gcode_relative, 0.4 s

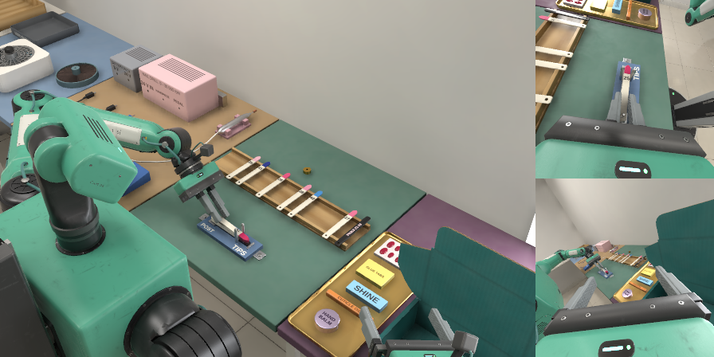R 342 -440 241, 60 79 -14, 76 -61 -22, 110. L 441 118 49, -2 -75 -66, -100 1 1, 13. Base. Camera -228 -728 1030, 54 55 -63, 70 -72 -3

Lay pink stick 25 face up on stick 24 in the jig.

T2 G91 G1 X0.0 Y0.8 Z-3.6 A-0.1 B0.1 C0.0 S29.4
